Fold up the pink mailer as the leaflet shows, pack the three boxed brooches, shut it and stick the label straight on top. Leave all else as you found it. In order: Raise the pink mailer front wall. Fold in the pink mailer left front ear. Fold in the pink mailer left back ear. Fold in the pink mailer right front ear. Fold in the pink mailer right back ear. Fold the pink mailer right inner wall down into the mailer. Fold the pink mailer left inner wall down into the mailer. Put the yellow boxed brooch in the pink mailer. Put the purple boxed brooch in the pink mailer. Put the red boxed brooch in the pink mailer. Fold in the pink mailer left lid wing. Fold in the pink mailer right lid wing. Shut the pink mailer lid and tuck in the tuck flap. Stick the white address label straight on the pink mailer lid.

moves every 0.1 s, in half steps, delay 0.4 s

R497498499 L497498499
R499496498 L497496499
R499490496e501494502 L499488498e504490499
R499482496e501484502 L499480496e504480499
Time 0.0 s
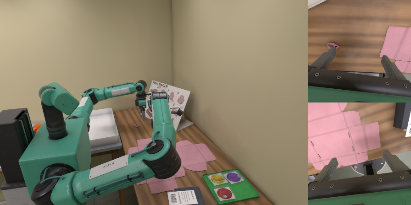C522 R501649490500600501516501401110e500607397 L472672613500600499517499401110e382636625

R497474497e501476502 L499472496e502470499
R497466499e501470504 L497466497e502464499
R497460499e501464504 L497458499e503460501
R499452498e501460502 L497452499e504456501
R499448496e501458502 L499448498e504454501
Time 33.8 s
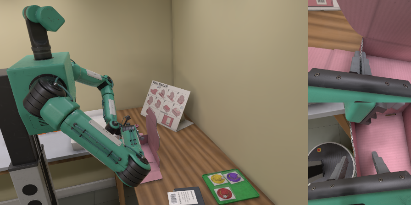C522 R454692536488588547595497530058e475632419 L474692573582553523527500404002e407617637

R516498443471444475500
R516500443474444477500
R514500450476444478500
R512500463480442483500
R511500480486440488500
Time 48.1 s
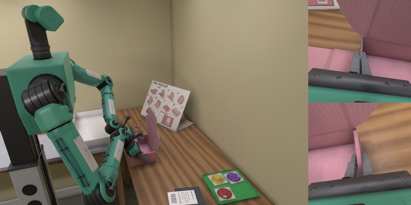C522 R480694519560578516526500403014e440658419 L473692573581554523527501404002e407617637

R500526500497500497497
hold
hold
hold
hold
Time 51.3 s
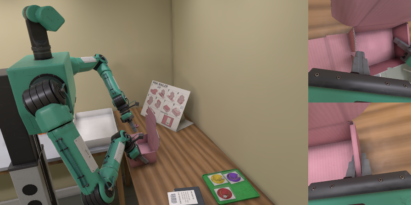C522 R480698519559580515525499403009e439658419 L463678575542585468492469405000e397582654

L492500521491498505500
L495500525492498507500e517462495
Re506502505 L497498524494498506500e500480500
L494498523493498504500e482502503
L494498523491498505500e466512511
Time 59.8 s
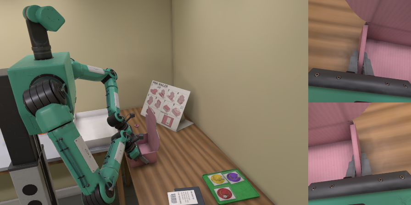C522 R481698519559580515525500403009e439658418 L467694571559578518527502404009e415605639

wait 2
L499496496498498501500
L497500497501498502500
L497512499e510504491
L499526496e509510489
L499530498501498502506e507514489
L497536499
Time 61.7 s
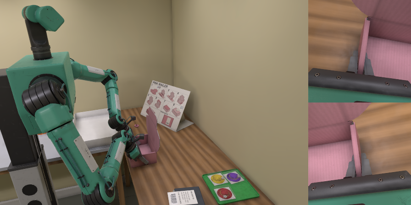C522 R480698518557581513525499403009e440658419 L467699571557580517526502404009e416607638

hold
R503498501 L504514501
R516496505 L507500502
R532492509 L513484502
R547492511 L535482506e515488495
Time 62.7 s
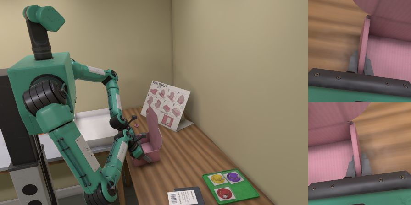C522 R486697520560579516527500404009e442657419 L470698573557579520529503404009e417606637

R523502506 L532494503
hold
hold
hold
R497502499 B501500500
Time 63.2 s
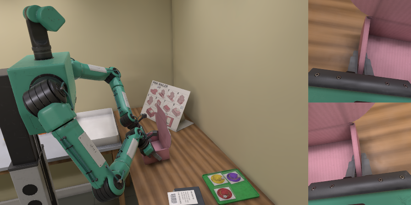C522 R500697524559579514525499403010e448655425 L486698577558579518527503404009e422602636

B508498500
B520493500
B533488501
R505506496 B542486501
B545485500
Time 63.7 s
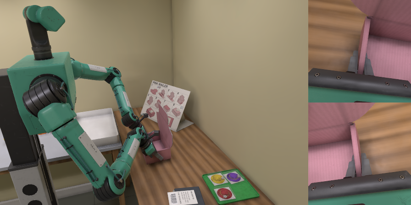C522 R501697524559579515525499403009e449655425 L487697577558579519527503404009e422602636

B540486500
B531489500
B517494500
hold
hold
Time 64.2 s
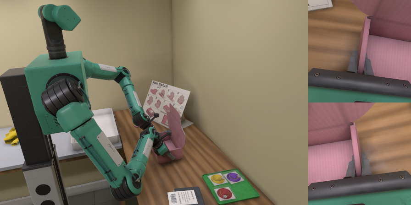C522 R521697523559579515525499403009e468655424 L506698576558579518527503404009e441602635

hold
hold
hold
hold
hold
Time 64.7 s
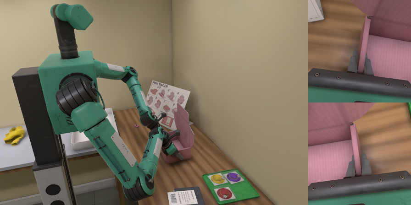C522 R529697523560579515525500403009e476655423 L514697575559579519527503404009e449602634

hold
hold
hold
R497504499 L501498496
R497508499 L501500497
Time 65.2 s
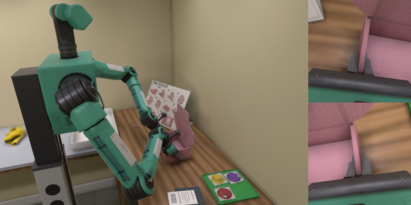C522 R529697523559579515525500403009e476655424 L515697575558579519527503404009e450602634

R497510499 L501504496
R497512497497500497521 L501504496502498499521
R497512497
R495512497 L501504497
hold
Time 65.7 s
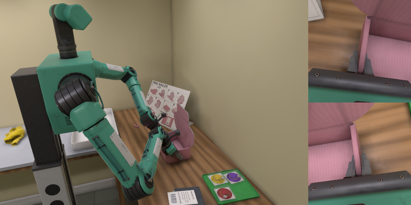C522 R529697523559579515525499403009e476655424 L515698575558579518527502404009e449602634

R493504498 L497498497
R488478495 L490468495501502497500
R481446493 L484432496501506496500e488464523
R478410490501502497500 L477400499501510496500e480438538
R480398483500502500520 L473386506499518498504e464424547
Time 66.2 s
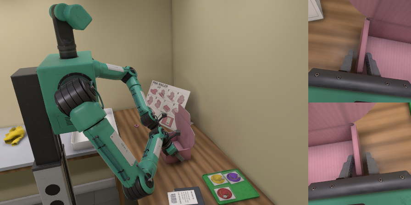C522 R529698523559580514526498403030e477655425 L515698575558580518527503404030e450603634

R499420450497500509500 L479400527499538498500e433414560
R522452416495500518540 L488420550497556497506e402404568
R538476394494500523523 L492434561496566495500e385412561
R542490393493500525517 L491442559496566495504e394426543
R537496422494502521500 L495458544496550495500e432442525
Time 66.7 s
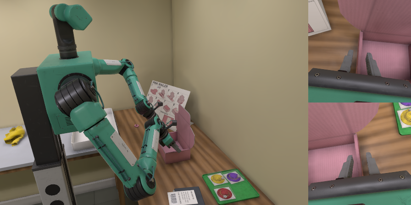C522 R525680520559580513525498403043e478654423 L510676576561579511515502401034e444591642

R530500453496502514500e509486487 L500472527497532497500e471456509
R528502468497500511500e513484488 L502482520497524499500e494460500
R526502469497500511500 L500482519497524499500e503454497
R526500469497500511500 L496480516500524500500e516446491
R525502471497500511500 L499482517499522498503e518450490
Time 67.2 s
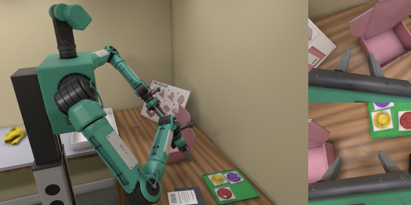C522 R534675496542590509525498403088e483646405 L508661590560576476463499407041e418569655

R525502478497500509500 L504486513499518498500e511470495
R521502487499502509500 L509490508501514497500e506494498
R520502492498502507500 L506494500502514499500
R520502492498500507500 L506492498499516498500
R520502490498500507500 L504490499497516499500
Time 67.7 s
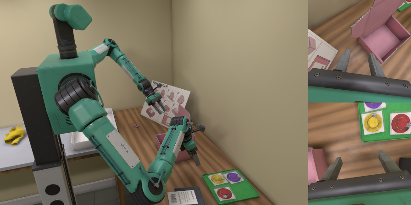C522 R542676488532595506526498403088e486642402 L508657596555575462445498417044e418557655

R520502490499500509500 L505490503499514498500
R522502489499500509500 L507490502499516498500
R522502489498500507500 L507490502499516498500
R527504487497500509500 L508490500499518498503
R553512482495500518500 L528486496499536498500
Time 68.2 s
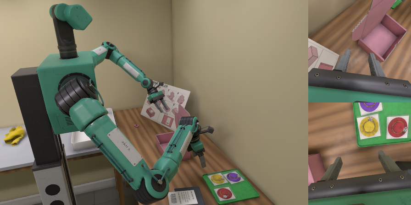C522 R548677486524597504525498403088e489640404 L511655597549574454433498425044e414562656

R579522478493500525505 L548482492497556497503e568534483
R577536487495500525500 L555482489494560495500
R559540494495502518500 L549482489496552495500
R529524497 L524486490499532496500
R503504497500500500500
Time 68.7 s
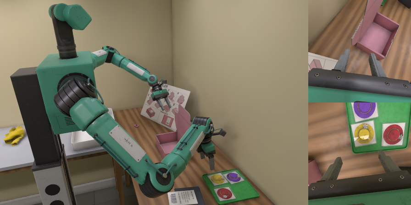C522 R559679483512599501526498403088e495637408 L516652597537573443417499444050e415569656

hold
hold
hold
hold
hold
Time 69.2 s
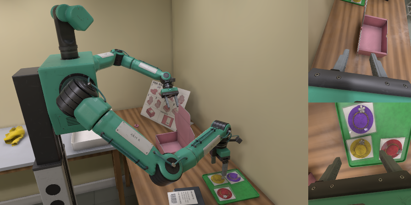C522 R569686482500600498525498403093e502634418 L524649595519571432404500473050e429574652

hold
L497498499500500500500
L497498499
hold
hold
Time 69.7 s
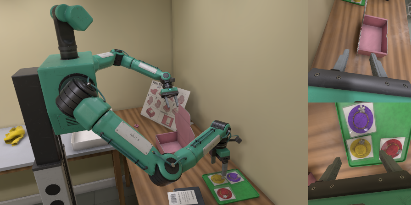C522 R569686482500600498525498403093e502634418 L524649595519571432404500473050e429575652

R499498498
R501498496
hold
hold
hold
R494526495500496500497
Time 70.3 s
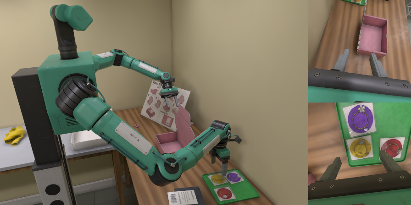C522 R569686482500600498525498403093e502634418 L524649596519571432404500473050e429575652

R492552494500492500497
R494560494500494500497
R499550496502498499500
R497530499
hold
hold
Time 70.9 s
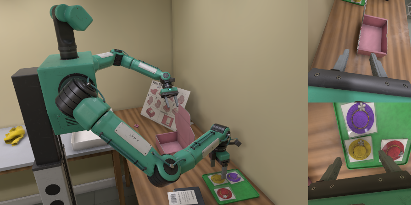C522 R569692481500600498528498404090e500635418 L524649596519571432404500473050e429575652

R499498496500500500497
R499498496500500500497
R499498498500500500497
hold
R497498499500500500497
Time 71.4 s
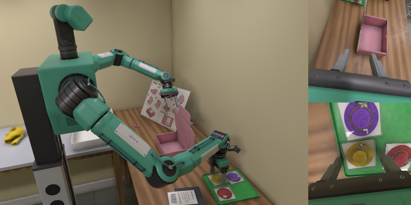C522 R569699481500600499529499404089e499637419 L524649596519571432404500473050e429575652

R497498499
R497498499500500500497
hold
R499498498500500500497
hold
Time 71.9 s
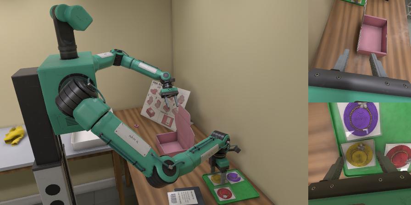C522 R569699481500600499529499404080e499637419 L524649596519571432404500473050e429575652

R497498499500500500497
hold
R497498499500500500497
R499498498502500499497
R499498498502500499497
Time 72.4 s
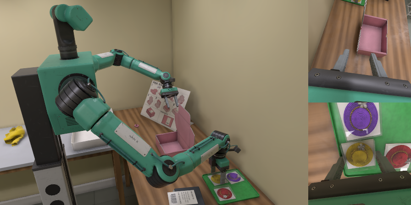C522 R569699481500600498529498404074e499637419 L524649596519571432404500473050e429575652

R499498498500500500497
R497498499500500500497
R497498499500500500497
R497500499500500500497
R497482499500500500497
R493452498e507484489
R475428501500500500497e504482478
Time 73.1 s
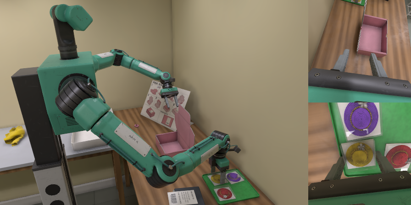C522 R569699481500600499529499404074e499637419 L524649596519571432404500473050e429575652

R446418508500502500497
R418426519500502500497
R394442529500502500500
R386460545
R390468565501502502500
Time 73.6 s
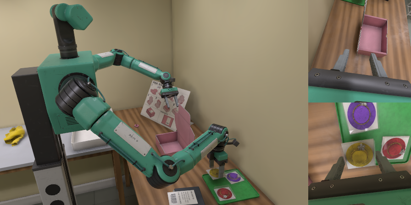C522 R563686482500600499529499404074e499635414 L524649596519571432404500473050e429574652

R408478587501504502500e506512546
R429488610e522500571
R447494621e519502597
R455496627500500500497e509506612 L499498498
R459498626502500499497e504504614
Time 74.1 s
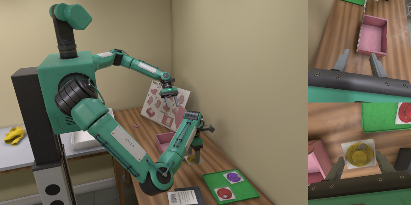C522 R538675494501600499527499404074e494640413 L524649595519571432404500473050e429574652

R460498628502500499497
R461506619502500499497
R466518607502500499497
R474542577502500499497
R488568537502500499497
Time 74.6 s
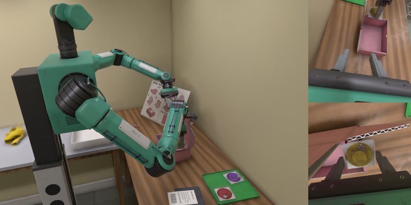C522 R525674528500600499526499403074e497641439 L524649596519571432404500473050e430574651

R496584508502498499497
R500582494502498499497
R498566494500500500497
R499542496500500500497e495502504
R497522499502500499497e501500502
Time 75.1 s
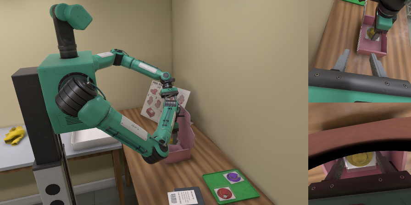C522 R518686549500600499526499403074e493641460 L524649596519571432404500473050e430574651

R499508496502500499497
R499500496500500500497
hold
R499498498500500500497
R499498498500500500516
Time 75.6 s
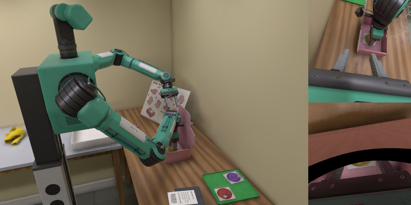C522 R518699549500600499526499404074e490644460 L524649596519571432404500473050e430574651

hold
hold
hold
R497480499
R497450499
R499418496
